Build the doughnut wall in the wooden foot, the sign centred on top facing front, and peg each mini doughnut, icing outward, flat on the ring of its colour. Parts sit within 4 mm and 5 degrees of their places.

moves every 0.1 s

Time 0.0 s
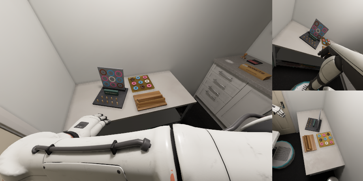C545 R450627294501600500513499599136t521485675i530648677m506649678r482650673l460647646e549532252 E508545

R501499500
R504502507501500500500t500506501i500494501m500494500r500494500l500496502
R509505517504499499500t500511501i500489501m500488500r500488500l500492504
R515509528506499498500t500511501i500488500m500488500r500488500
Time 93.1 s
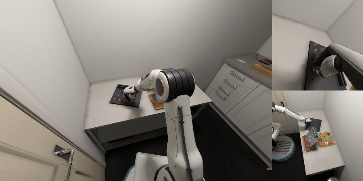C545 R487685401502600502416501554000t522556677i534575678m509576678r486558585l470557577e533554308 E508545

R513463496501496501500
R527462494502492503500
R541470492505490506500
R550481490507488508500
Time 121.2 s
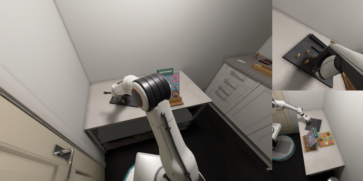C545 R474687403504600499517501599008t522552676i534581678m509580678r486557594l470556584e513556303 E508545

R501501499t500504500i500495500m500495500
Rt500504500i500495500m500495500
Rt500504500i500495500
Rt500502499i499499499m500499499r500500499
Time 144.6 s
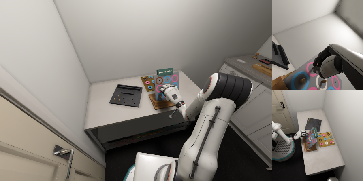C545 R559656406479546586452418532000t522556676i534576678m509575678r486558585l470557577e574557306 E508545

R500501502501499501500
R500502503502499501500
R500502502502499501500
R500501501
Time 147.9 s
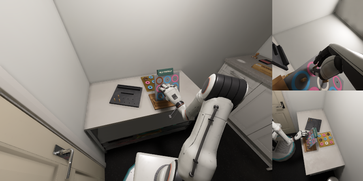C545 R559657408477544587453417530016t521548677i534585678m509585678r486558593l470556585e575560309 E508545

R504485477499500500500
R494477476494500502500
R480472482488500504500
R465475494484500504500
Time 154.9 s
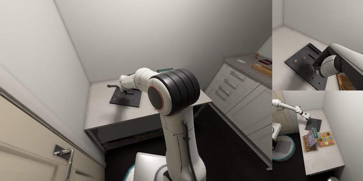C545 R478664404491600504501496600000t521556677i534573678m509575678r486558586l470557578e524545292 E508545

R551474493506500509500
R550475493507501509500
R550475493507501509500
R541480493506501507500
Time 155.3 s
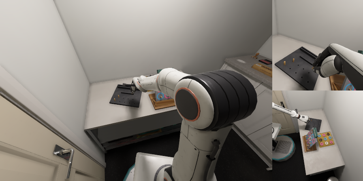C545 R498653402478596515503486599000t521556677i534573678m509575678r486559585l469557577e537537280 E508545

R535484494506502505500
R532486495506502504500
R537484495508503505500
R544482494509504505500
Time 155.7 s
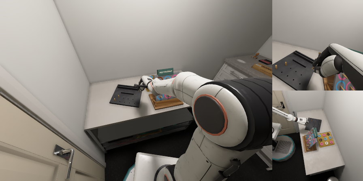C545 R513646400471592526508475597000t521556677i534573678m509575678r486559585l469557577e542534271 E508545

R549480493511504505500
R550481494511505505500
R551484494511505504500
R550486495511505503500
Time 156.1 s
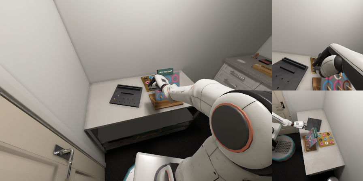C545 R534638399467584543516460590000t521556677i534573678m509575678r486559585l469557577e545533263 E508545

R551488496511506502500
R551489498511506502500
R552491501511506501500
R551494503511506500500
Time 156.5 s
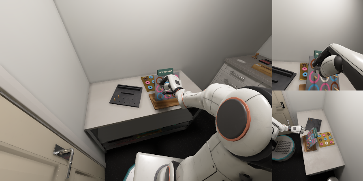C545 R556633400470575559525446580000t521556677i534573678m509575678r486559585l469557577e548533264 E508545

R551496506511506500500
R550497509511505499500
R551500512511504498500
R550502515512504498500
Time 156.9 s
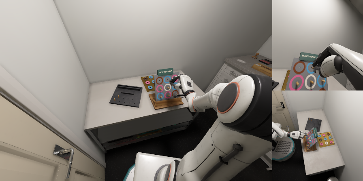C545 R578631404475564573528433569000t521556677i534573678m509575678r486559585l469557577e555536274 E508545

R548504516512504497500
R545505517511503496500
R535508520510502496500
R521511523507502497500
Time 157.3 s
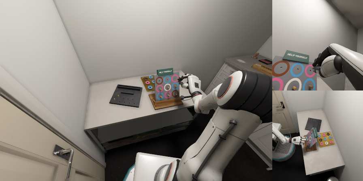C545 R595634413481553582526422557000t521556677i534573678m509575678r486559585l469557577e568543288 E508545

R508511521504502499500
R500509517502501499500
R497507511
R496505507
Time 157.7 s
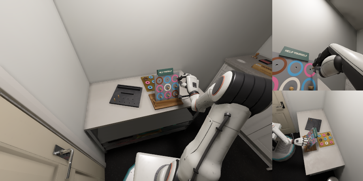C545 R596638420482552584526420555000t521556677i534573678m509575678r486559585l469557577e572549296 E508545

R498502503
R499500501
hold
hold
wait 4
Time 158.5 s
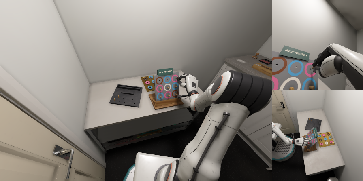C545 R596638421482552584526420554000t521556677i534573678m509575678r486559585l469557577e572549297 E508545

R499499498
hold
R499499499
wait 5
R497500500
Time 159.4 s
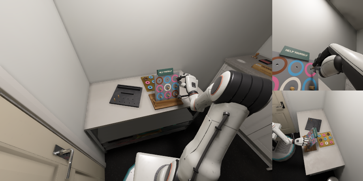C545 R595638420482552584526420555000t521556677i534573678m509575678r486559585l469557577e571549297 E508545

R495502502
R496503503
R499501504
R501500503
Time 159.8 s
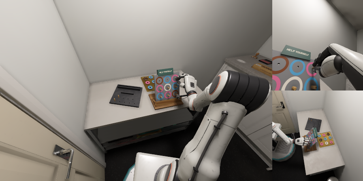C545 R594639422482552584526420555000t521556677i534573678m509575678r486559585l469557577e571550298 E508545

R501499502
R500499501
R500500502
R500501502
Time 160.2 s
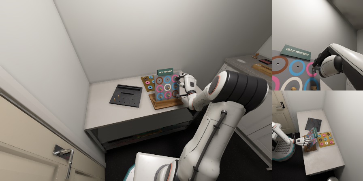C545 R594640423482552584526420555000t521556677i534573678m509575678r486559585l469557577e572551299 E508545

R499501501
R499500500
hold
hold
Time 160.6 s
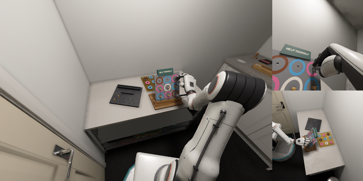C545 R594640424482551584526420554000t521556677i534573678m509575678r486559585l469557577e572551300 E508545

hold
hold
R499500500501500501500
R499501502501499501500
R500502503501499501500
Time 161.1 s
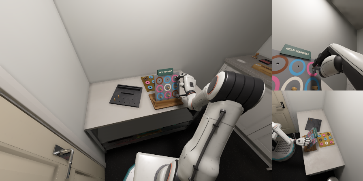C545 R594641425481551584527420554000t521556677i534573678m509575678r486559585l469557577e572552301 E508545

R500502502502499501500
R500502501
R499501502
R499499501r500500499
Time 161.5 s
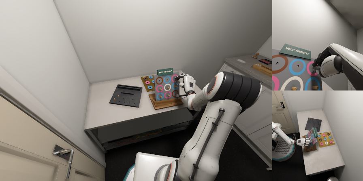C545 R594641426480549585527420553000t521557677i534573678m509574678r486559585l469557577e573554302 E508545

hold
Rl501500500
Rr500500501
hold
Rl501500501
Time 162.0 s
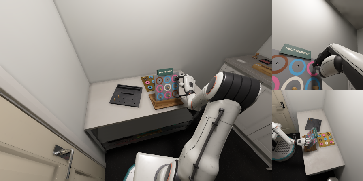C545 R594641426480549585527420553000t521557676i534573678m509573677r486559586l469557577e573554302 E508545

Rt500500499i500501500m500502500r500499502l501499502
Rt500495500i501511502m500508501r500498504l500499502
Rt500491500i501513501m500511500r500499507l500499502
Ri500508499m501510501l500500502
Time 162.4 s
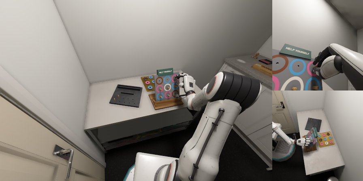C545 R594641426480549585527420553011t521551676i535583679m509582678r486557591l469556580e573554302 E508545

Rt500495500i499504498r500500503l501500502
Ri499501499r500500502l501500502
Rr500500501l500500503
R500498497
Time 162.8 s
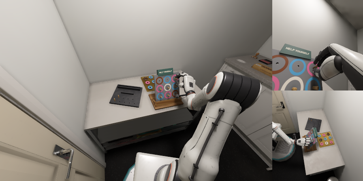C545 R594641426480549585527420553016t521548676i534585678m509585678r486557594l469556583e573554302 E508545

R503492487l500500502
R503485475499500500500
R491481469496499501500
R474482469492498503500
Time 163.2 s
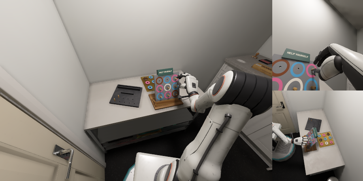C545 R592636416479552583527422556016t521548676i534585678m509585678r486557594l469556584e570548294 E508545

R459488476489497503500l501500500
R449493483487497503500
R445496487487496502500
R444496488487495501500
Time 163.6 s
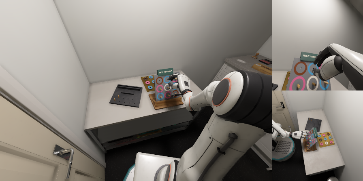C545 R570634408473565571527435570016t521548676i534585678m509585678r486557594l470556584e557538280 E508545

R446497489488495500500
R446498490488495499500
R446500492488494499500
R445502494488494498500
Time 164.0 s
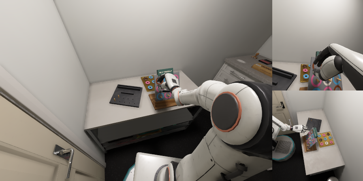C545 R546635404469577556521448583016t521548676i534585678m509585678r486557594l470556584e548534268 E508545

R444506498488494497500
R445508501488493496500
R446511504487493496500
R446513505487494496500
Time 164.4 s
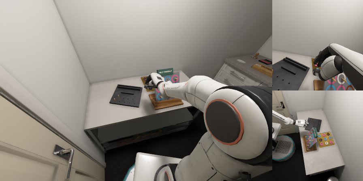C545 R523640404470588537510464593016t521548676i534585678m509585678r486557594l470556584e545533266 E508545

R446515508488495495500
R449515509489496494500
R459514508491497495500
R471511507494498496500
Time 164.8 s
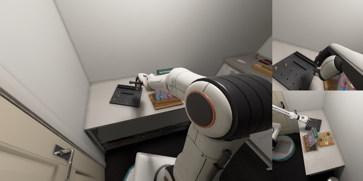C545 R504647406477595522503479598016t521548676i534585678m509585678r486557594l470556584e540535275 E508545

R477509506496498497500
R476509505496498497500
R470512508495499496500
R460517512493499494500
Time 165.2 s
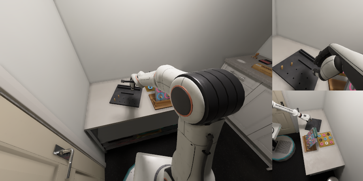C545 R491652409483598513500487599016t521548676i534585678m509585678r486557594l470556584e535538283 E508545

R454521514492500492500
R454521513493501492500
R455519513495501493500
R455520513496501493500
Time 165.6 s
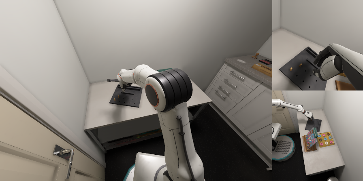C545 R472662415495600502500498600016t521548676i534585678m509585678r486557594l470556584e523548297 E508545

R457522512496502493500
R460524510497503494500
R472527507499502497500
R486528503500501499500
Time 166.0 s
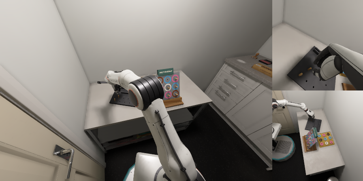C545 R458674418503600497503503600016t521548676i534585678m509585678r486557594l470556584e510561307 E508545

R496524500501500500500
R500518499
R501512499
R502508499
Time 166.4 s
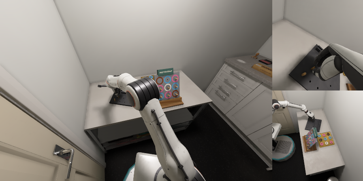C545 R457681419503600498503502600016t521548676i534585678m509585678r486557594l470556584e508565310 E508545

R501504499
hold
hold
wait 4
R502498500
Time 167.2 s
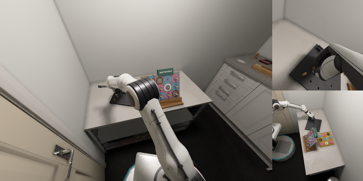C545 R457682419503600498503502600016t521548676i534585678m509585678r486557594l470556584e508566310 E508545

R503498500
hold
hold
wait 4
R501507499500501499500t500504500i500495500m500494500
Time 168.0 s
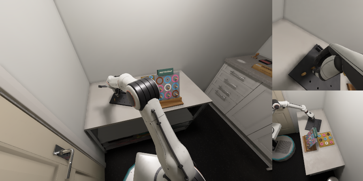C545 R457682419503600498503502600016t521548676i534585678m509585678r486557594l470556584e508565311 E508545

R501513499501501499500
R500513498t500504500i500495500m499494499
R501506498t500503500i500495500m499494499
R501501499t500503500i500495500m500495500
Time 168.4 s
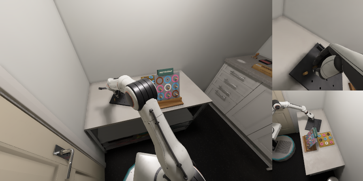C545 R457687419504600499504501600004t521553676i534579678m509578678r486557594l470556584e507568312 E508545

Rt500503500i500495500m500496500
Rt500501500i500496500
Rt500503499i499498499m500499499r500500499l500500499
Rr500500496l500500496
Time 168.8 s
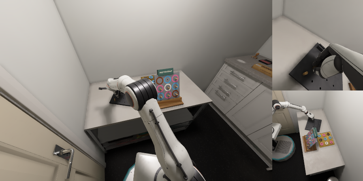C545 R457687419504600499504501600000t521554677i534575678m509575678r486557594l470556584e507568312 E508545

Rt500505499i499498499m500497499
Rr500500496l501501496
Rr500500496l501501497
Rm500498499r500501496l500501497
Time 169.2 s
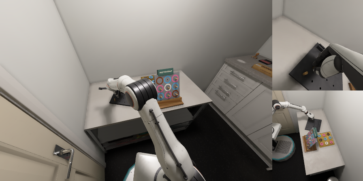C545 R457687419504600499504501600000t521555677i533575678m509574678r486557588l470557579e507568312 E508545

hold
R501497499r499502498
R501486499
R502474498
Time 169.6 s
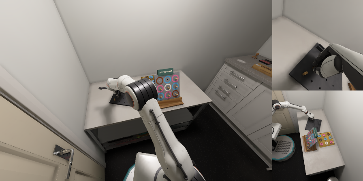C545 R458685419504600499504501600000t521555677i533575678m509574678r486559585l469557577e507567311 E508545

R511464496500499502500
R523460493501497503500
R536465491503496506500
R544473488504496508500
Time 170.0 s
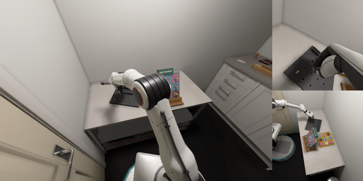C545 R466670417499600502500498600000t521555677i533575678m509574678r486559585l469557577e516555304 E508545

R548478487504496508500
R549477487505497509500
R549478487507498509500
R547480487508499508500
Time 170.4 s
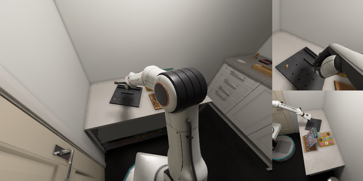C545 R485660412486598510496489599000t521555677i533575678m509574678r486559585l469557577e530543292 E508545

R539484488506500506500
R528489491504500505500
R523491493505500504500
R524490492505501503500
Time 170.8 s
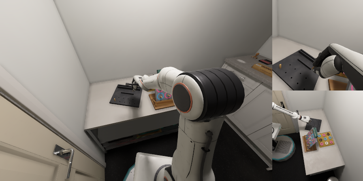C545 R499654409477595519497480598000t521555677i533575678m509574678r486559585l469557577e538539284 E508545

R532486489508502504500
R542482487510502506500
R548480487512502506500
R549481487513503505500
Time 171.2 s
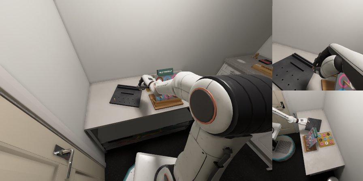C545 R514647405471590533501466594000t521555677i533575678m509574678r486559585l469557577e543535274 E508545

R549482488513504504500
R549483489513504504500
R549485491513504503500
R549486493514505502500
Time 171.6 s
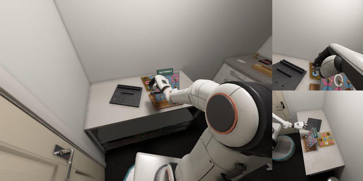C545 R535639402468579552509448585000t521555677i533575678m509574678r486559585l469557577e547534268 E508545

R549488495514505501500
R550490498514505499500
R551493502513505498500
R550497506513505498500
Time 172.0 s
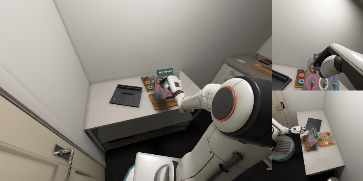C545 R557633402473567570514431571000t521555677i533575678m509574678r486559585l469557577e552535272 E508545

R548500509513505498500
R545501512513504497500
R534505516510503496500
R521510520507502497500
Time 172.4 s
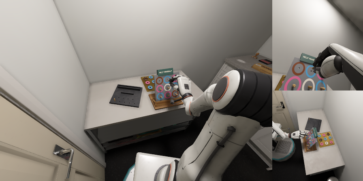C545 R575633408480554582515419557000t521555677i533575678m509574678r486559585l469557577e561541285 E508545

R508511520504501499500
R501510516502501500500
R497506510
R497504507
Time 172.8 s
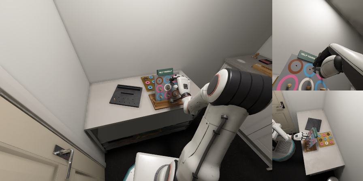C545 R577637415482551584514417554000t521555677i533575678m509574678r486559585l469557577e565546294 E508545

hold
hold
hold
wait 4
R499499499
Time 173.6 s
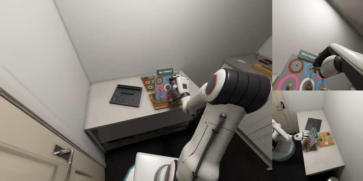C545 R577638416482551584515417554000t521555677i533575678m509574678r486559585l469557577e565546295 E508545

hold
hold
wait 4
R498502501
R496505503
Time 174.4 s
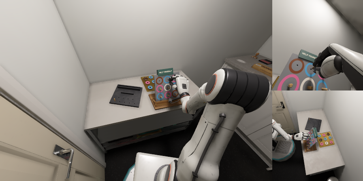C545 R576638416482551584514417554000t521555677i533575678m509574678r486559585l469557577e565546295 E508545

R496505503
R498502503
R500500502
R501500502
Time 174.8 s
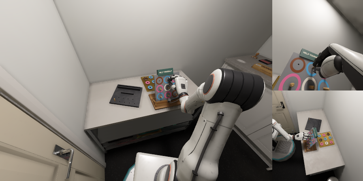C545 R576640418482551584514417554000t521555677i533575678m509574678r486559585l469557577e565547297 E508545

R501500502
R500500502
R499500502
R499500501
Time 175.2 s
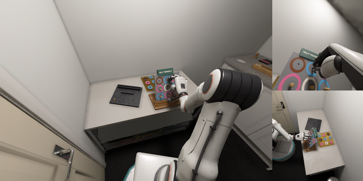C545 R576640419482551584514417554000t521555677i533575678m509574678r486559585l469557577e565548298 E508545

R499500500
hold
hold
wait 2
R500500501
